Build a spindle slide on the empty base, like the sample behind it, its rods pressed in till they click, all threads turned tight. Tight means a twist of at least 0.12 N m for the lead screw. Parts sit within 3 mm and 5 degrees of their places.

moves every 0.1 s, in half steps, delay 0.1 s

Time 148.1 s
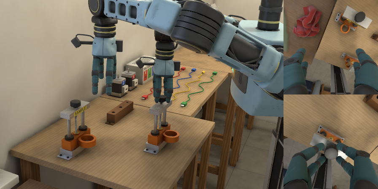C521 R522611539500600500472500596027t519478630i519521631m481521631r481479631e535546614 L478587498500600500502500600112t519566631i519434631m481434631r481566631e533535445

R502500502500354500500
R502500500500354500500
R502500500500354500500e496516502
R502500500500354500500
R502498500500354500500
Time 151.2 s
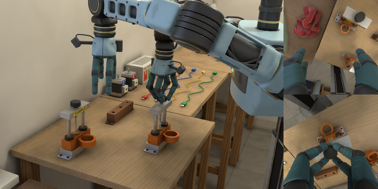C521 R522612540500600500414500449009t519487630i519512630m481511630r481488630e534552615 L478587498500600500502500600112t519566631i519434631m481434631r481566631e533535445

R504500500500640500500
R504500500500642500500
R504500500500642500500
R504500500500642500500e504482496
R504500500500640500500
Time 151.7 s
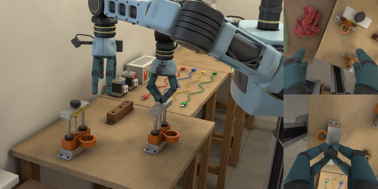C521 R522612540500600500409500541009t519488630i519512630m481511630r481489630e535549615 L478587498500600500502500600112t519566631i519434631m481434631r481566631e533535445

R504498500500640500500
R504498500500640500500
R504500500500642500500e506478494
R504500500500642500500
R504500500500642500500
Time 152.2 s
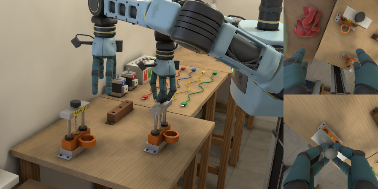C521 R522612540500600500481500598009t519488630i519512630m481511630r481489630e536545614 L478587498500600500502500600112t519566631i519434631m481434631r481566631e533535445

R504498498500640500500
R504498498500640500500
R502498498500640500500e505476490
R502500498500642500500
R502500498500642500500
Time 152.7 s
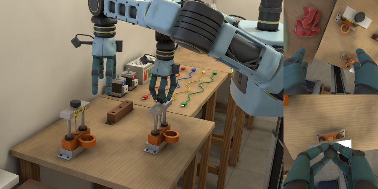C521 R522612540500600500570500572009t519488630i519512630m481511630r481489630e537541613 L478587499500600500502500600112t519566631i519434631m481434631r481566631e533536445

R502500498500642498500
R502498500500642500500e507474489
R502498500500642500500
R502498500500640500500
R502498500500640500500e511472487
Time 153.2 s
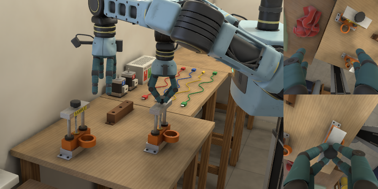C521 R522612539500600500599500483009t519488630i519512630m481511630r481489630e539536611 L478587498500600500502500600112t519566631i519434631m481434631r481566631e533535445

R502498500500640500500
R500498500500642500500
R502498500500642500500
R502498500500642500500
R502498500500618500500e513470485
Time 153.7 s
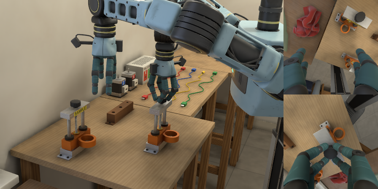C521 R522612539500600500543500410009t519488630i519512630m481511630r481489630e541530608 L478587498500600500502500600112t519566631i519434631m481434631r481566631e533536445

R502498500498576500500
R502498500500538500500
Rt500503498i500493497m500493497r500507497
R502498500500504500500t500502499i500495498m500495498r500505498
hold
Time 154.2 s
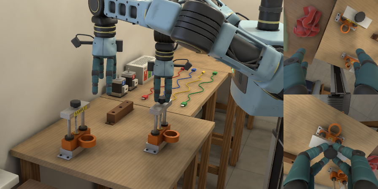C521 R522612539500600500501500400009t519487630i519512630m481511630r481489630e542527607 L478587498500600500502500600112t519566631i519434631m481434631r481566631e533535445

hold
R502498500500498500500t499500500i500498499m500499499r500502499
R502498500500494500500t499496500i500504500m500505500r500495500
R502498500500480500500t499493501i500508501m500509501r500491501
R502498500500462500500t500493501i500508501m500510501r500491501
R504500500500426500500t500494501i500506501r500492501
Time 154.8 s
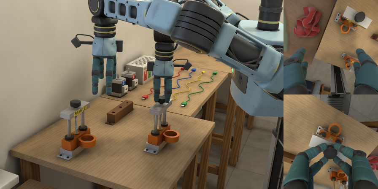C521 R522612539500600500506500400019t518482631i519517631m481516630r481483631e542528607 L478587498500600500502500600112t519566631i519434631m481434631r481566631e533535445

R502500500500392500500t500498500r500497500
R502500500500368500500i500501500m500501500
R502500500500358500500
R502500500500354500500
R504500500500352500500e489528511
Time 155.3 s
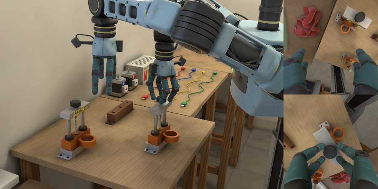C521 R522612539501600500573500432026t518479631i519521631m481521631r481479631e539534610 L478587498500600500502500600112t519566631i519434631m481434631r481566631e533535445

R504500502500352500500
R504500502500352500500
R502500500500352500500
R502500500500350500500
R502498500498350500500e493522509
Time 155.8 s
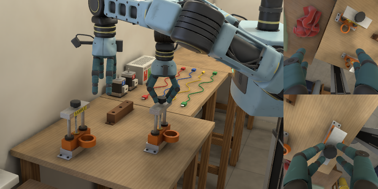C521 R522612539500600501597499526026t518479631i519521631m481521631r481479631e537540612 L478587498500600500502500600112t519566631i519434631m481434631r481566631e533536445

R502500500498352500500
R502500500498352500500
R504500500500352502500
R504500500500352502500
R502500500500352502500
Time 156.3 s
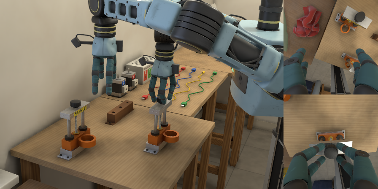C521 R522612539500600500529500596026t518479631i519521631m481521631r481479631e536544613 L478587498500600500502500600112t519566631i519434631m481434631r481566631e533535445

R502500500500352500500e494520504
R502500500500352500500
R502498500500350500500
R502498502500350500500
R502498500500352500500e496518504
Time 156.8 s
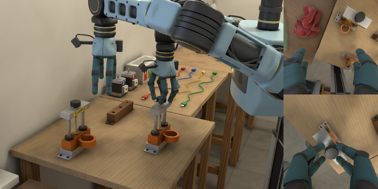C521 R522612539500600500434500575026t518479631i519521631m481521631r481479631e535548614 L478587498500600500502500600112t519566631i519434631m481434631r481566631e533535445

R502500500500352500500
R504500500500352500500
R504500500500352500500
R502500500500352500500e496516500
R502500500500352500500
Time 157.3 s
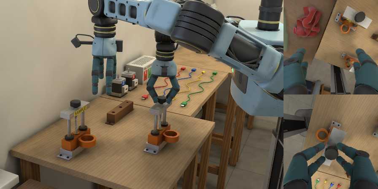C521 R522612539500600500401500484026t518479631i519521631m481521631r481479631e534552615 L478587498500600500502500600112t519566631i519434631m481434631r481566631e533535445

R502500500500350500500
R502500500500358500500
R502500500500396500500
R502500500500440500500
hold
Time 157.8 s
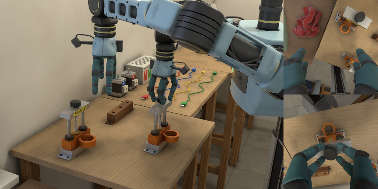C521 R522613539500600500452500412026t518479631i519521631m481521631r481479631e533555615 L478587498500600500502500600112t519566631i519434631m481434631r481566631e533535445

hold
hold
hold
Rt500510500i500495500m500490500r500510500
hold
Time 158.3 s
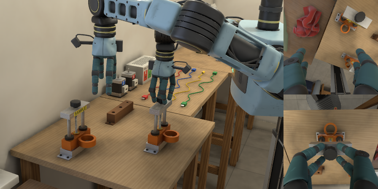C521 R522613539500600500458500409023t518481631i519520631m481520631r481480631e533555615 L478587498500600500502500600112t519566631i519434631m481434631r481566631e533535445

Rt500505500i500495500m500495500r500505500
Rt500503500i500495500m500501500r500499500
Rt500499500i500495500
Rt500502499i500498499m500496499r500505498
Rt500504498i500495497m500490497r500511496
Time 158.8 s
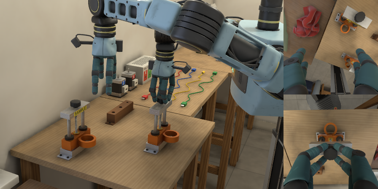C521 R522613539500600500458500409010t518487631i519513631m481516631r481483631e533555615 L478587498500600500502500600112t519566631i519434631m481434631r481566631e533535445

Rt500505498i500495497r500511496
R502498500500524500500i500495498r500509497e502490498
R502498500500564500500
R502498500500604500500t500504499
R502498500500628500500r500507498
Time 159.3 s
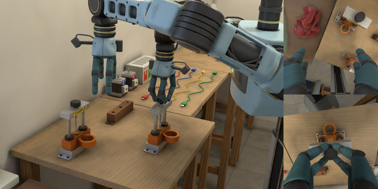C521 R522613539500600500436500423008t519488630i519512630m481514631r481486631e534554615 L478587498500600500502500600112t519566631i519434631m481434631r481566631e533536445

R502498500500636500500t500505498i500495498m500491497r500508497
R502498500500640500500t500505498i500494498m500490496r500509497e502486496
R502498500500640500500t500506498i500492497m500489496r500511496
R502498500500642500500
R502498502500640500500i500493497e504482496
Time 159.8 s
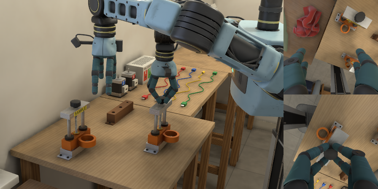C521 R522613539500600500400500507006t519490630i519511630m481513631r481487631e534551615 L478587498500600500502500600112t519566631i519434631m481434631r481566631e533535445

R502498502500642500500
R502498502500640500500
R502498502500642500500
R502498502500642500500e504482494
R504498502500642500500
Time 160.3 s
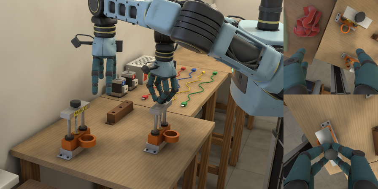C521 R522613540500600500449500586005t519490630i519511630m481513631r481487631e535548614 L478587498500600500502500600112t519566631i519434631m481434631r481566631e533535445

R504498502500640500500
R504498502500640500500e506478496
R504498502500640500500
R504498502502642500500
R506498502502642500500
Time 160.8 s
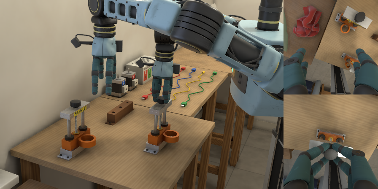C521 R522613540500600500541500591005t519490630i519511629m481513631r481487631e536544614 L478587498500600500502500600112t519566631i519434631m481434631r481566631e533535445

R506498502500642500500e507474491
R506498502500642500500
R504498500500640500500
R504498500500640500500
R504498500500640500500
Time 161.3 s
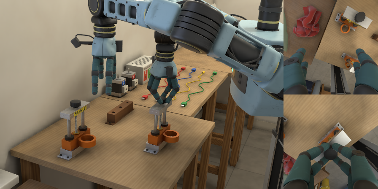C521 R522613540500600500598500519005t519490630i519511629m481513631r481487631e537539612 L478587498500600500502500600112t519566631i519434631m481434631r481566631e533535445

R504498500500642500500
R504498500500642500500e509472487
R504498498500642500500
R504498500500642500500t499503498i500496498m500491496r500509496
R504498498500642500500t499503499i500497499m500493497r500507497
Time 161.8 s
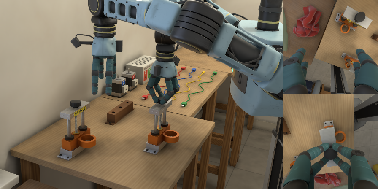C521 R522613540500600500572500430004t519489630i519510629m481513631r481488630e539534610 L478587498500600500502500600112t519566631i519434631m481434631r481566631e533535445

R504498500500642500500i500496499m500492497r500508497
R504498498500620500500t500505498i500497499m500490496r500508497
R502498498500580500500m500488496
Rm500487495
hold
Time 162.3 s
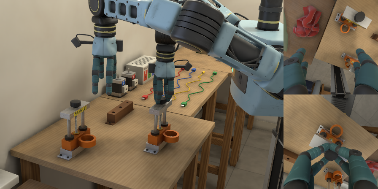C521 R522614540500600500510500400000t519491629i519503628m481517632r481488630e541530608 L478587499500600500502500600112t519566631i519434631m481434631r481566631e533535445

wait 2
R502496496m500489496r500507498
R502494496t500501500i500501500m500496499r500502499
R502486496t500499500m500501500r500499500
R502474498t500497500i500503500m500503500r500496500
R502450504t500495500i500506500m500504500r500495500e519484513
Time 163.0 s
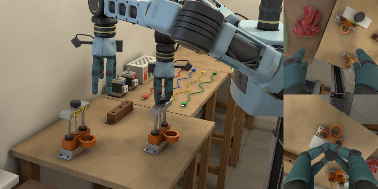C521 R522613540500600500508500400000t519490630i519504628m481519632r481487630e541529608 L478587499500600500502500600112t519566631i519434631m481434631r481566631e533535445

R503430516t500488501i500520502m500510499r500488500e530480526
R505438550t500488501i500520502m500506499r500490500e542488553
R508456586t500491501i500514502m500503499r500493500
R507478614r500498500
R508490624i500502501m500499500
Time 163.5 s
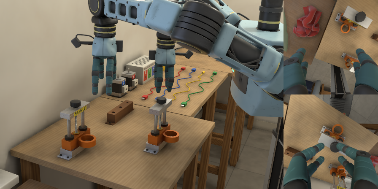C521 R523603548500600500507500400031t519476631i519523630m481526631r481475631e550528620 L478587498500600500502500600112t519566631i519434631m481434631r481566631e533535445

R510496620t500499500
R511498608i500501501
R510500584
R508500560
R504500534
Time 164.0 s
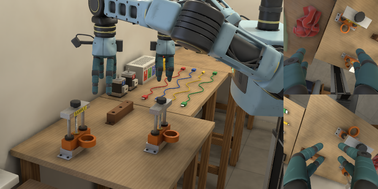C521 R524602569500600499507499400034t519475631i519525631m481525631r481475631e562536636 L478587499500600500502500600112t519566631i519434631m481434631r481566631e533536445

hold
hold
R502500500500500500500
hold
hold
hold
